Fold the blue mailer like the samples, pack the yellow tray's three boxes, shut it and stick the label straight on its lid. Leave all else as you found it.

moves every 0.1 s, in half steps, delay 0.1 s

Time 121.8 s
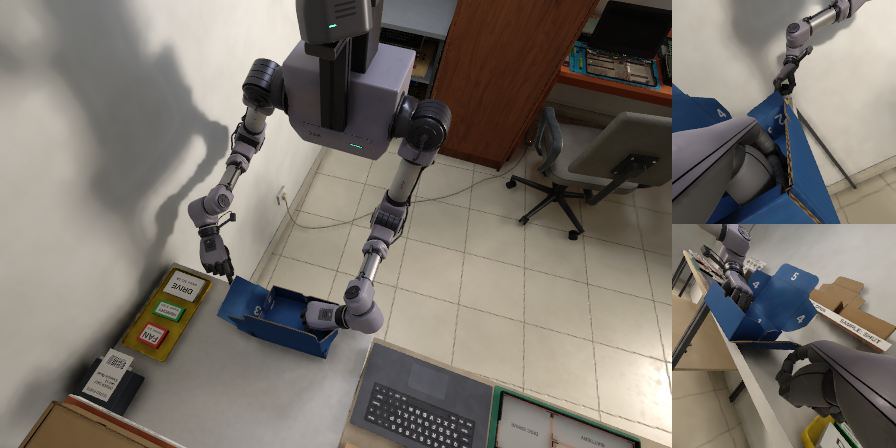C557 R415765372513591461529459414000t533577595i526610621m505540564r489537559l473536554e425727488 L484770339467594506593534482000t521455581i521449626m505456574r489460566l473463560e542734406

Rt488429528i500496503m500541557r499521555l499507541 Li500498500
Rt486432515m500565547r496556557l492541552
Rt488449500m500556521r495568535l488562535
Rm500530503l488556508
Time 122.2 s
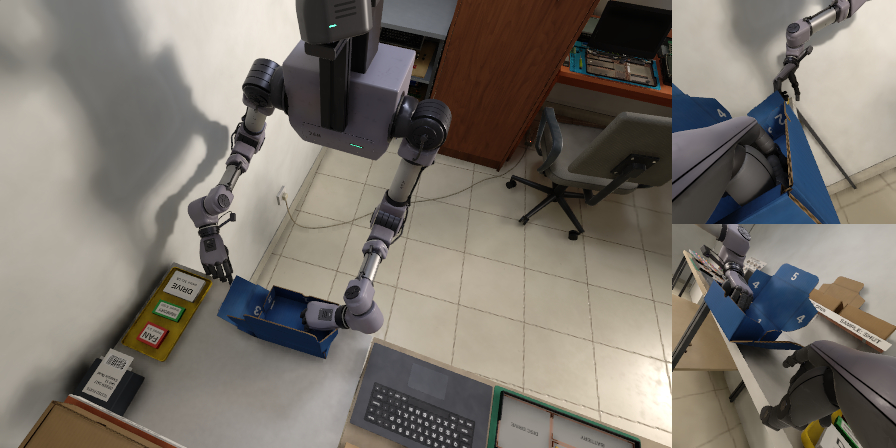C557 R415765372513591461530459414062t523514627i526607624m505574622r488555614l473543596e425727488 L484770339467594506593534482000t521455581i521449626m505456574r489460566l473463560e542734406

Rm500511499r498521498l494528496
Rr499508498l498510496 Li500498500
Rl499504498
Rt499502501i500499500m500499500r500501500l499504498
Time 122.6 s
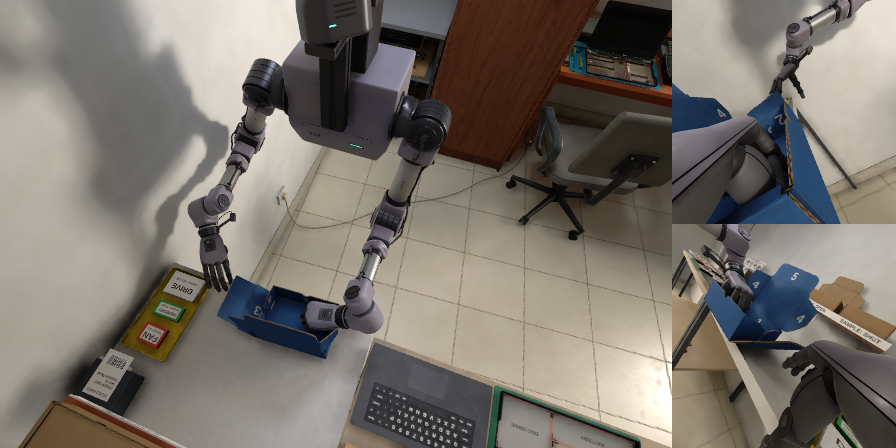C557 R415765372513591461530459414096t516488623i526606624m505606625r484604622l461598605e425727488 L484770339467594506593534482000t521455581i521449626m505456574r489460566l473463560e542734406

R506496490497492499500t499508501i500496501m500496500r500496500l500501500 Li500499500
R513486470494482497500t499512501i499493501m500492500r501492500l501496502
R519478455491476496500t500512501i499491501m500490500r501490500l502493504
R525474454491474496500t500509500i499490500m500489500r501489500l502492503
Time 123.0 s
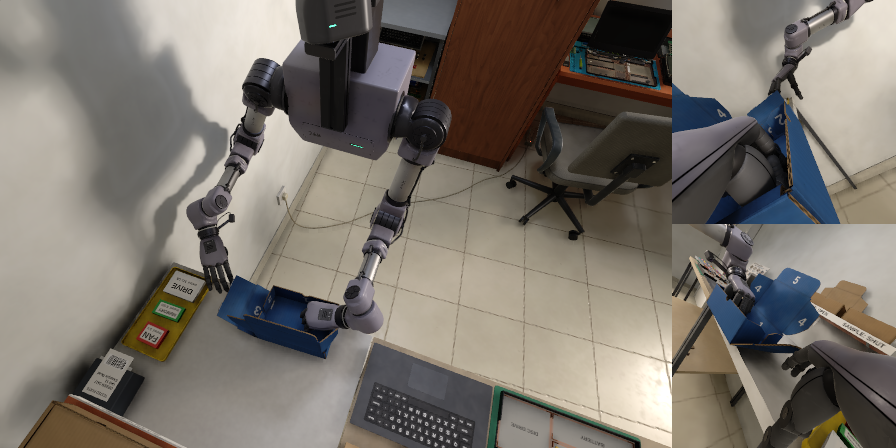C557 R417764370516590460534457416093t515494624i526602625m505602625r484602622l461600605e424728485 L484770339467594506593534482000t521455581i521450625m505456574r489460566l473463560e542734406

R533472461490476494500i499490500m500489500r501489500l501493503
R540470469490478494500i499490500m500489500r501489500l501493502
R544472476493478495500t500501498i499490500m500489500r501489500l501494501
R545474477493476495500t500505500i499490500m500490500r501494500l502492500
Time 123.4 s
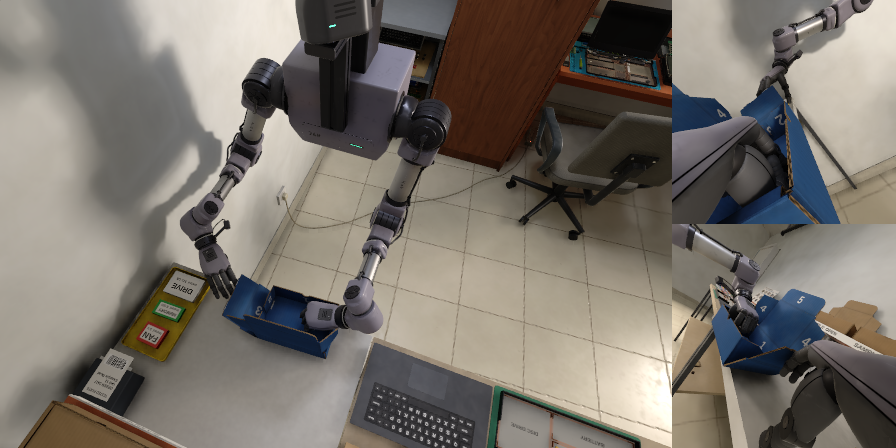C557 R423758361526587458546450427069t515504625i524588626m505588625r486588622l463589609e424730474 L483770339467594506593534482000t521455581i521450625m505456574r489460566l473463560e542734406

R542478477495472496500t500508500i500496500m500495500r500495500l501495500
R539486476497468495500t500511500i500496500m500496500r500496500l501496500
R537490472498464497500t500503500m500499500l501497500
R537492472498464497500t500506500i500494500m500496500
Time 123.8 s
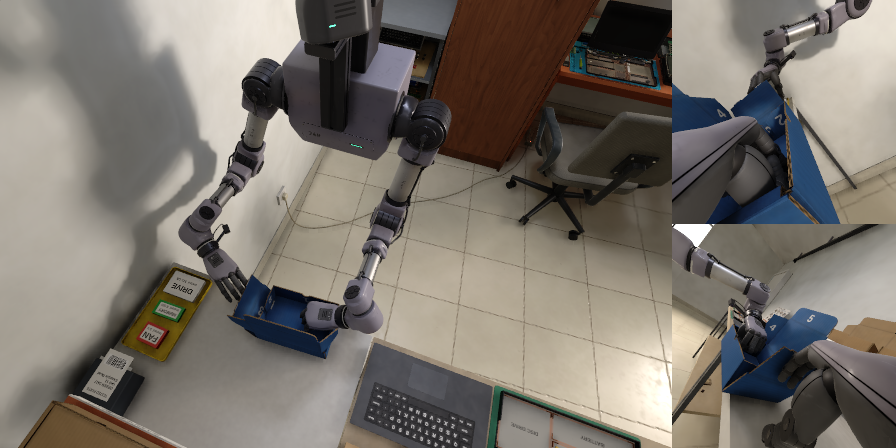C557 R433753356537584461558446439053t515511624i523580626m505579625r486580622l465581609e426732464 L484770339467594506593534482000t521455581i521450625m505456574r489460566l473463560e542734406

R537494472498462497500t501510499i499493499m500496499
R535496476499462498500t501511499
R531498478500464500500t500499500i500503500m500502500
R531500478501468502500m500504501
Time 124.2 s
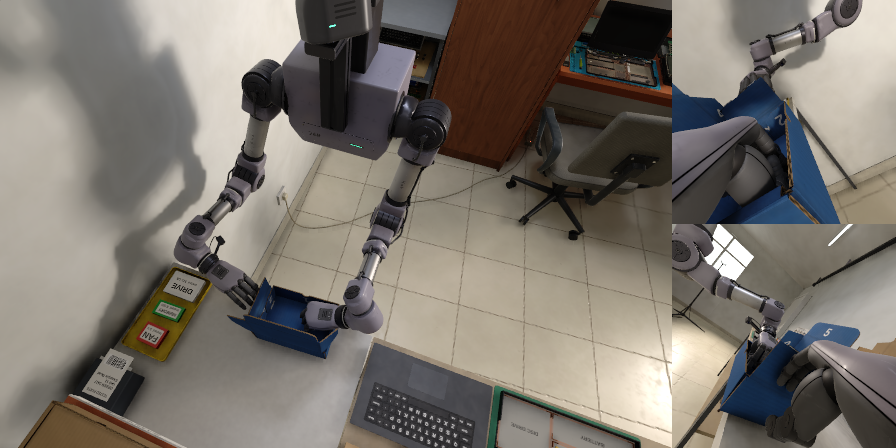C557 R440752351548583471571444457037t516521624i523572625m505574624r486578622l465579609e428732447 L484770339467594506593534482000t521455581i521450625m505456574r489460566l473463560e542734406

R532504480503474505500m500505502
R534510483505480509500i500505501m500504501
R536516487507488512500i501507501m500504501
R535522489508496518500i501509501m500505501
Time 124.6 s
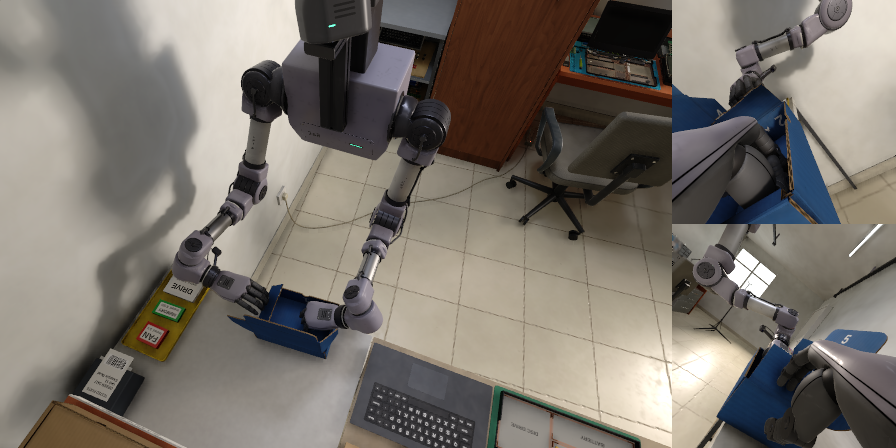C557 R446752347550585482580447472043t515516624i523572625m505576625r486578622l465579609e433730433 L483770340467594506593534482000t521456581i521451625m505456574r489460566l473463560e542734406

R530526492509500525500
R525530495508500527500i500502500
R516526491508500523500i500498500 Li500498500
R506522483m500499500
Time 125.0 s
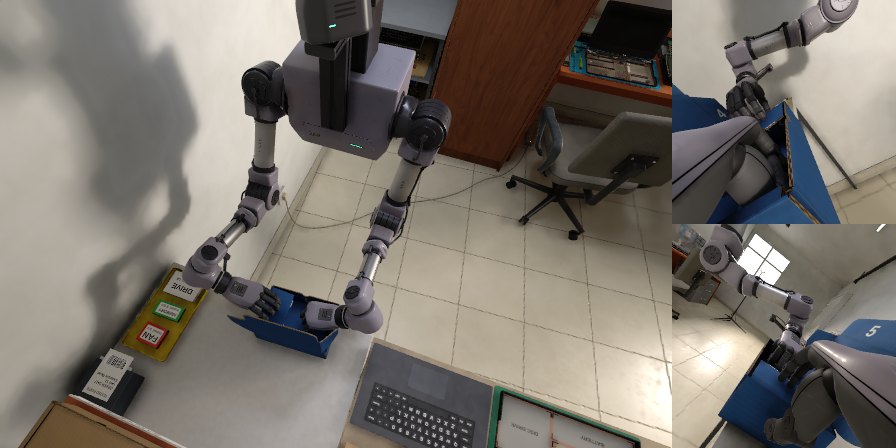C557 R452757345537592487587461471050t515516624i524580626m505581626r486578622l465579609e444730428 L484770339467594506593534482000t521455581i521450625m505456574r489460566l473463560e542734406

R498520476502502508500m500498500
R498520476501502506500i500498500
R501522481502500508500m500497500
R503526485504500511500
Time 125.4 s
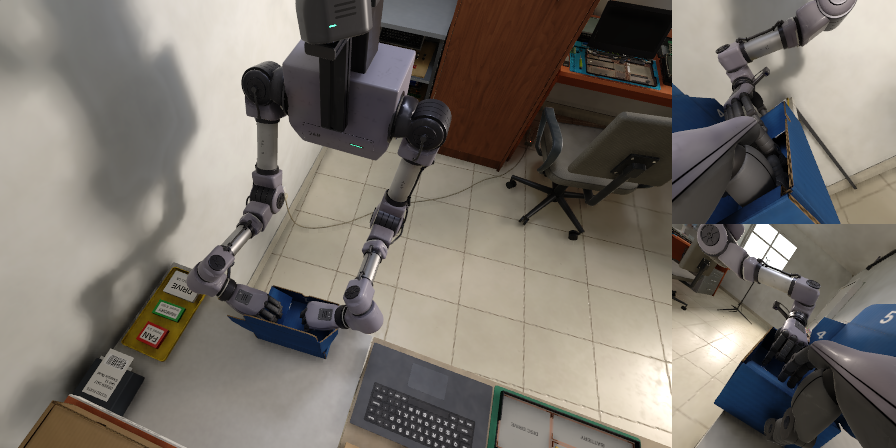C557 R452761341531595490590467470049t515516624i523579626m505580626r486578622l465579609e447728423 L484770339467594506593534482000t521455581i521450625m505456574r489460566l473463560e542734406

R504520491504500511500i500497499m500497499
R503512496
Ri500498500
hold
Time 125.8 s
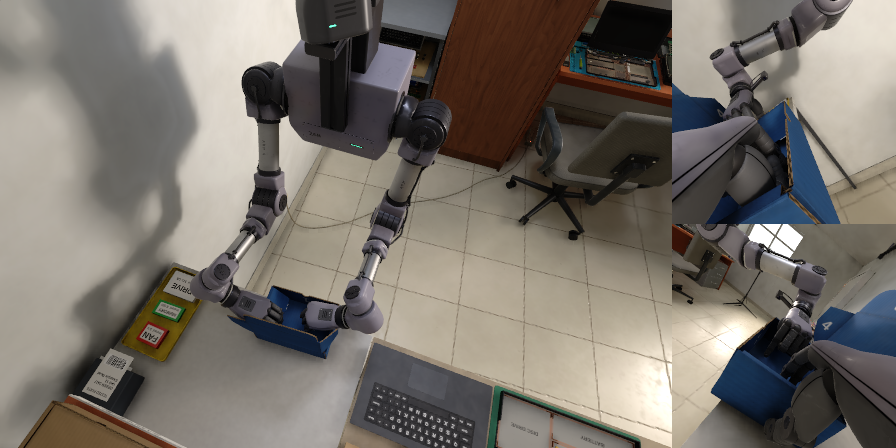C557 R453765339525596492592474470047t515516624i523577625m505578625r486578622l465579609e450727420 L484770339467594506593534482000t521455581i521450626m505456574r489460566l473463560e542734406

Ri500500501
R497504502501502506500t500504500i500501500m500500501r500496500l501496500
R493508504505500513500t500507500m500501500r500495500l501493500
R489510504506500519500r500495500l501495500
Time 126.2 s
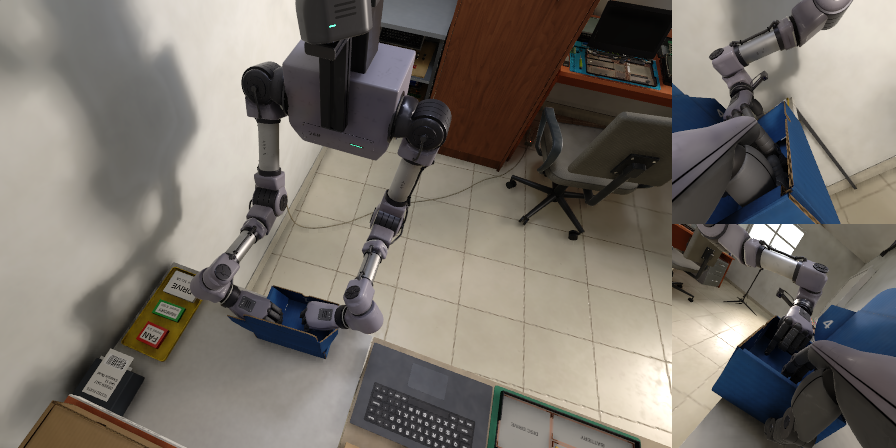C557 R452765339522597492592476469046t515517624i523578625m505578625r487577622l466576609e450727420 L484770339467594506593534482000t521455581i521450625m505456574r489460566l473463560e542734406

R486512503507500521500t500502500i500497500m500499500r500499500
R490510503507500517500t500504499i499494500m500496500r500498500l500498500
Rt500505499i499494500 Li500499500
R499502503t500507499i499494500m500496500l501498500
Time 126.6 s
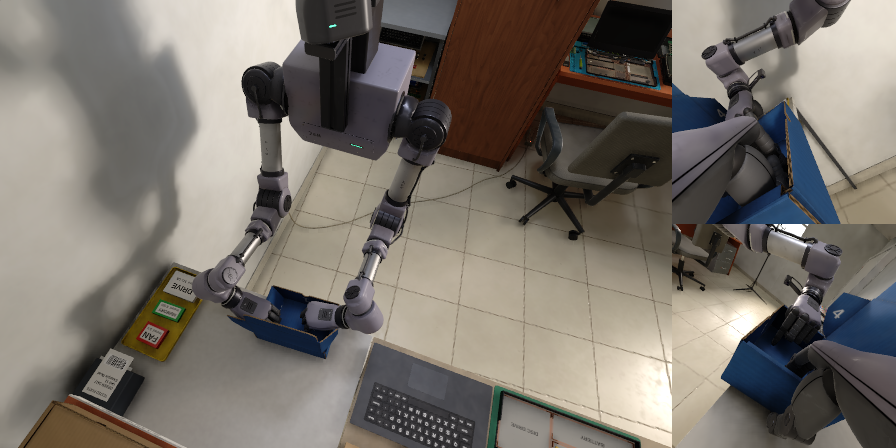C557 R450767339511599497594489469038t515523624i523575625m505576625r487575622l467572609e454726417 L484770339467594506593534482000t521455581i521450625m505456574r489460566l473463560e542734406

Rt501507499i499494499m500496499r500498499l501497500
Rt501507499i499493499m500495499r500498499
Rt500506499i499493499m500495499l501496500
Rt500506499i499492499m500495500r500499500
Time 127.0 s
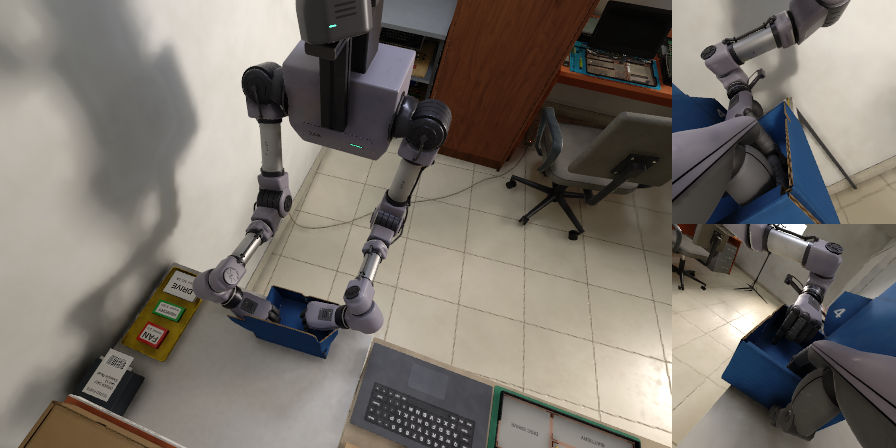C557 R450767339510599497594489469026t516531623i523571625m505572625r487573621l467569609e454726417 L484770339467594506593534482000t521455581i521450626m505456574r489460566l473463560e542734406

Rt500506498l500499500
Rt501509497i499491498m500495499r500499500l500499500
Rt501511497i499490498m500494499r500499500
Rt501511497
